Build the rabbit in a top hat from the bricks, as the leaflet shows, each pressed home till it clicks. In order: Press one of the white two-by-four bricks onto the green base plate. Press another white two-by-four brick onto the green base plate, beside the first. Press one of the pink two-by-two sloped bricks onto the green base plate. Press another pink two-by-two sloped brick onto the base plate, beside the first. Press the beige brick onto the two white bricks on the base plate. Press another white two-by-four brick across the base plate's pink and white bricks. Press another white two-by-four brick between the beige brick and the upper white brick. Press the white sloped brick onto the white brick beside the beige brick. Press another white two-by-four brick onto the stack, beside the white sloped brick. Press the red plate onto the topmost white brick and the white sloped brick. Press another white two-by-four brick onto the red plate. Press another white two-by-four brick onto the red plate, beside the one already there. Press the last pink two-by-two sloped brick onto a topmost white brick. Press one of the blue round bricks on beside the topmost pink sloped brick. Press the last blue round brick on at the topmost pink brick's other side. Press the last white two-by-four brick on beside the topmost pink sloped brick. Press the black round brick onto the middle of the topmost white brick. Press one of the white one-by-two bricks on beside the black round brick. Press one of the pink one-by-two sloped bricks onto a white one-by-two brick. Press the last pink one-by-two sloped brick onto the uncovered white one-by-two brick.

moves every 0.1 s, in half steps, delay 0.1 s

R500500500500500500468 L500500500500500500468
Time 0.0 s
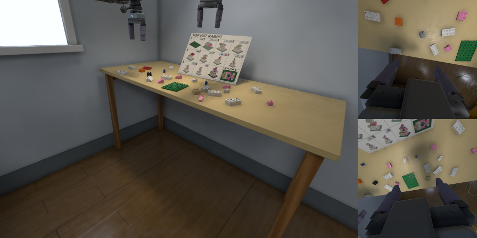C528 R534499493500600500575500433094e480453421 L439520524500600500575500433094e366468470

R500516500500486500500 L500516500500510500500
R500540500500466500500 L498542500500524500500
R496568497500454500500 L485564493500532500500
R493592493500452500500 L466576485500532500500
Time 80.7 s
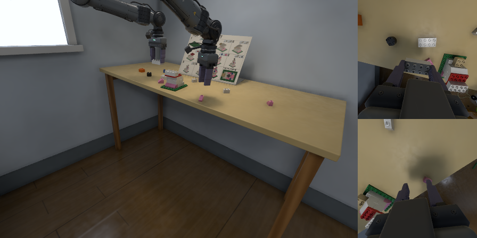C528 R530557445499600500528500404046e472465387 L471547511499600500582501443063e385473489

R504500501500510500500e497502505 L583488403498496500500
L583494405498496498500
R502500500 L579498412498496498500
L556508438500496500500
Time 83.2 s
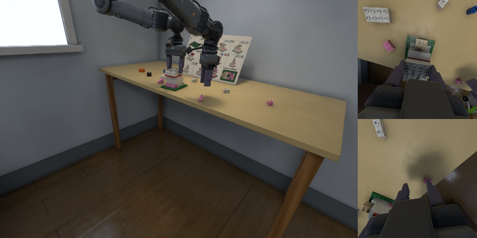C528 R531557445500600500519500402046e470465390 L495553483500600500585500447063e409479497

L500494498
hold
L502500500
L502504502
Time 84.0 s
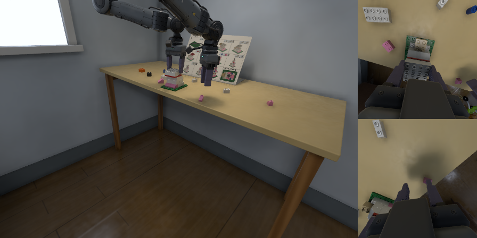C528 R531557445500600500519500402046e470465390 L495553482500600500585500447063e409479497

L498520500
L498526500
L498524500
hold
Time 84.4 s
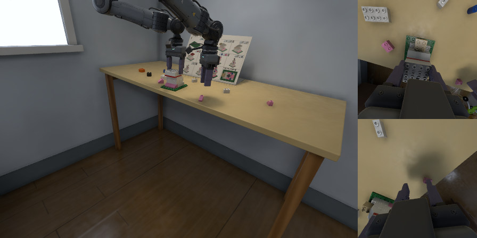C528 R531557445500600500519500402046e470465390 L495554482500600500585500447063e410479497

hold
L498512500
L500504500500502500510
L500502500
hold
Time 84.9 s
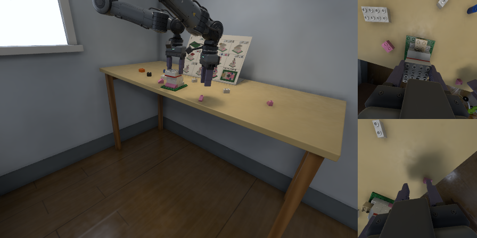C528 R531557445500600500519500402046e470465390 L495554482500600500584500446063e409480497

L498500500
hold
L500500500
L502496500
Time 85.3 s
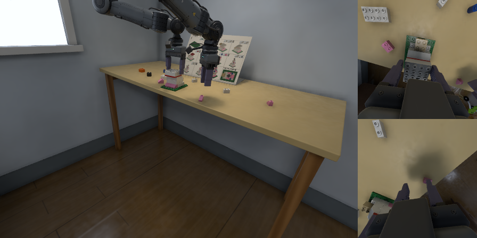C528 R531557445500600500519500402046e470465390 L495554482500600500584500446073e409480497

L499476504
L498460508
Re511500486 L499472506
Re522500474
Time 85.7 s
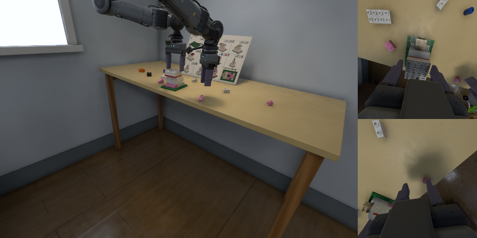C528 R531557445500600500519500402046e470465390 L495550483500600500584500446073e409479499

Re524500470 L500500498
R498500502e526498473 L500500502500500500460
R485490513e529498469 L491490535500510500460
R470478528e533498468 L479478573500522500460
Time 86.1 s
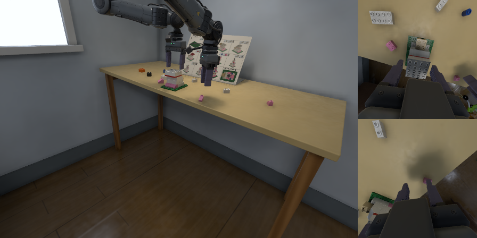C528 R531557445500600499519500402046e476465384 L495548483500600500584500446073e408479500

R446474552 L469486604500536500500
R426472573 L465504619500546500473
R415472578 L466520626500548500500
R410472580 L466528626500550500500
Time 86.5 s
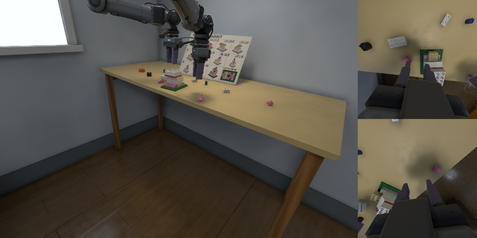C528 R520552456500600500519500402046e489467377 L489546504500600500567500426030e400478498

R407478583 L464532625500550500500
R405488585 L464532627502550500500
R404496589 L464532627502550500500
R404498589 L464534625502550500500
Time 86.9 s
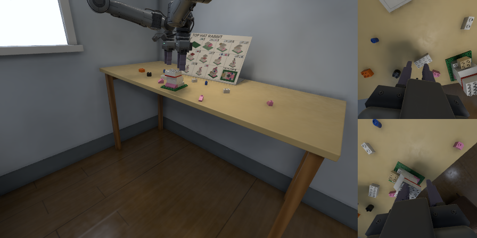C528 R500547474500600499519499402046e511475389 L482553532500600499534499406030e403478493

R412508582 L465534619500550500500
R422524572 L467532614500548500500
R435548558 L475530585500542500500
R450570545 L483528554500534500500
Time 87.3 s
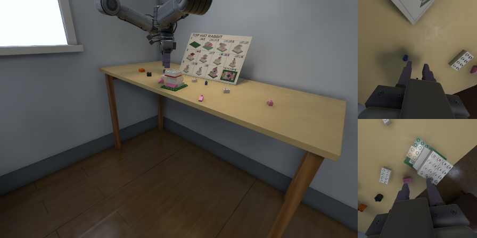C528 R481550492500600499519499402046e507479410 L475561559500600499497499400030e410479504

R466568526 L493520523502520500500
R479550514 L499508506
R491528506
R498510502
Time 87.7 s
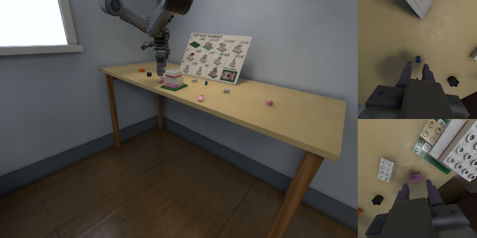C528 R473563499500600499519499402046e495479419 L472565567499600500480500402030e411479512

hold
hold
hold
hold
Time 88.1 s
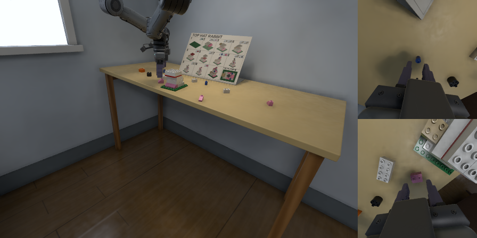C528 R473564500500600500519500402046e494478420 L472565566499600500480500402030e411479512

hold
R502500500
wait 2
R500518500
R500534500
R500530500
R500520500500502500460
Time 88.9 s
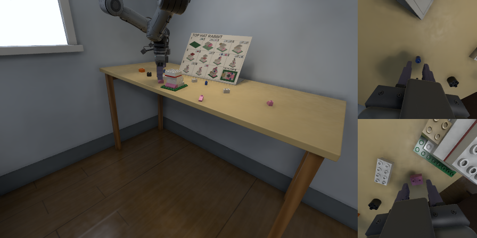C528 R473568500500600499519499402046e492478421 L472565566499600500480500402030e411479511

R500510500500502500460
R500502500500500500460
hold
R500500500500500500469
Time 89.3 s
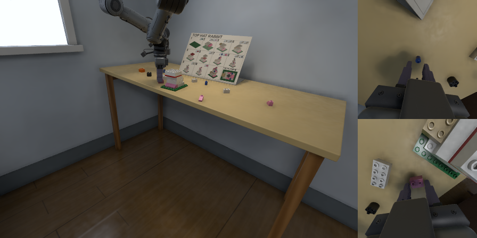C528 R473571500500600499518499402031e491478422 L472565566499600500480500402030e411479511

hold
R500496500
R502474498
R502446498500496500500
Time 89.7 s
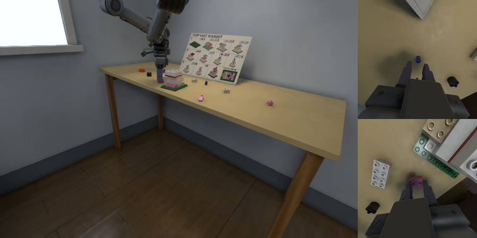C528 R473570500500600499518499402030e491478422 L472565567499600500480500402030e411479511

R508414491500482498500
R516396481500466498500
R529410457500450500500
R543438437498438502500
